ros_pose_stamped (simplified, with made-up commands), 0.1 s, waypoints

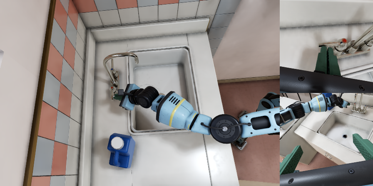R 428 91 1305, -5 82 -58, 100 3 -4, 110. L 632 676 927, 69 36 -62, 47 -88 0, 2. Camera 260 772 1827, 32 -19 -93, -68 -73 -8
right_pose: {position: {x: 0.4282, y: 0.0907, z: 1.3054}, orientation: {x: -0.624, y: -0.631, z: -0.307, w: 0.344}}
right_gripper: {position: 0.1100}
left_pose: {position: {x: 0.6325, y: 0.6756, z: 0.9271}, orientation: {x: -0.874, y: -0.218, z: -0.423, w: 0.103}}
left_gripper: {position: 0.0019}

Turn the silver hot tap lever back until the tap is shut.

right_pose: {position: {x: 0.4272, y: 0.0906, z: 1.3062}, orientation: {x: -0.624, y: -0.631, z: -0.307, w: 0.344}}
left_pose: {position: {x: 0.6182, y: 0.6674, z: 0.9421}, orientation: {x: -0.874, y: -0.219, z: -0.419, w: 0.110}}
left_gripper: {position: 0.0400}
